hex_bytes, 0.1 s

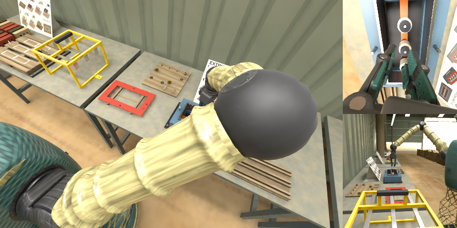R 210 673 503, 0 100 0, 71 0 70, 24. Base. Camera 863, 4 82 57, 100 -5 0

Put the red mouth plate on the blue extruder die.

800800800800800800C946AB800809
